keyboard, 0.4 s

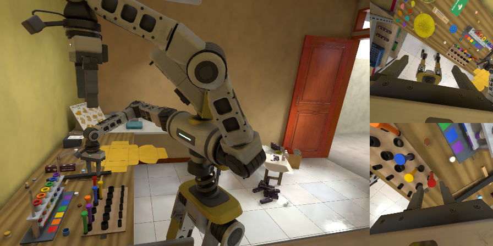R -433 562 955, 0 100 2, -98 0 21, 40. L -212 81 454, 0 100 0, -56 0 83, 110. Base. Camera 693, 2 27 96, 100 -7 0

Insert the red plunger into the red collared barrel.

R> f7
